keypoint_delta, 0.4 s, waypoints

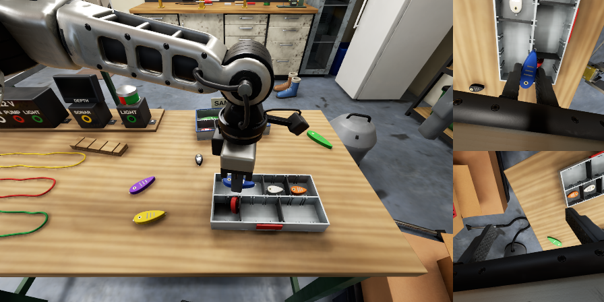R 307 137 168, 0 100 0, -98 0 18, 110. L 22 299 222, -1 100 0, -16 -1 -99, 23. Base. Head 6 45. Camera 1225, 0 70 71, 100 0 0

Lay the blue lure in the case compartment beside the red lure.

R500500500 L546523467508499506497499496 E499500
